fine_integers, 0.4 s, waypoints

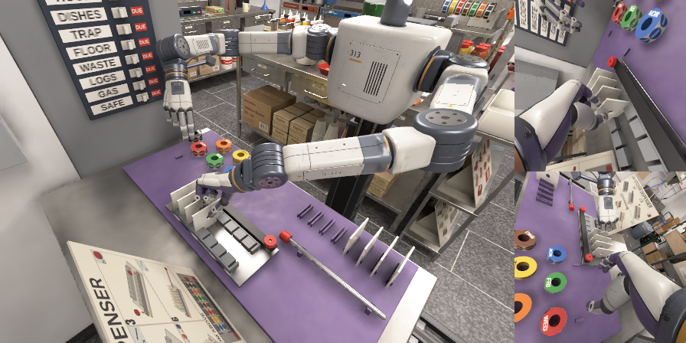R 603 -288 164, 0 0 -100, 53 85 0, 72, tips 15 3 124, 23 90 125, 7 90 126, -10 40 66, -21 39 60. L 713 -44 86, 43 -7 -90, -3 100 -9, 0, tips 15 -37 125, 16 -60 125, 6 -45 63, -10 -43 56, -22 -41 51. Base. Camera 930 323 568, -55 -53 -65, -71 70 4
60281,-28840,16448,8724,30145,-29,7184,1460,316,12411,2345,9012,12544,662,8989,12566,-1006,4017,6586,-2114,3872,5991,71288,-4382,8552,-676,26937,-1150,0,1540,-3744,12456,1615,-5952,12529,632,-4514,6296,-1013,-4253,5616,-2184,-4148,5060,0,0,0

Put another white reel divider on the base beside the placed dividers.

60281,-28838,16455,8725,30145,-30,7137,1466,325,12414,2343,9031,12543,660,9008,12567,-1020,4064,6491,-2085,3862,5998,71251,-4297,9449,-688,26923,-1184,483,1540,-3244,12456,1615,-6052,12529,636,-4325,7144,-1013,-4053,6216,-2153,-3887,5803,0,10,-1
